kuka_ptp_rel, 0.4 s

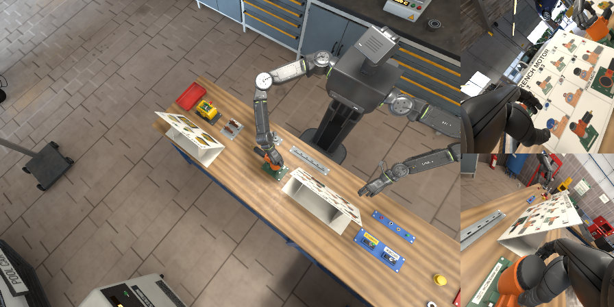R joints 84 41 -108 84 119 -42 -55, 534 -126 172, -1 -1 -100, 16 99 -1, 66, tips 13 0 104, 20 78 105, 5 78 105, -8 34 55, -18 33 50. L joints 45 99 -81 130 -4 -19 77, 413 341 218, 34 0 -94, -87 38 -31, 34, tips 12 -16 104, 20 -62 106, 6 -62 105, -9 -34 55, -18 -33 50. Torso joints 917. Base. Camera 967 95 1548, -20 -31 -93, -65 76 -12

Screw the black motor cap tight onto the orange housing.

R: PTP_REL {A1 -1.07, A2 -11.61, A3 1.56, A4 -18.99, A5 5.28, A6 -25.84, A7 -34.37}
R: GRIP(55.2)
R: SET_thumb({thumb_x 0.1, thumb_y 4.9, thumb_z 0.0})
R: SET_index({index_x 0.2, index_y -6.7, index_z 0.0})
R: SET_middle({middle_x 0.0, middle_y -5.5, middle_z 0.0})
L: PTP_REL {A1 0.16, A2 0.06, A3 -0.34, A4 0.15, A5 -0.62, A6 -0.10, A7 0.48}
L: GRIP(33.7)
SET_torso({t1 0.8})
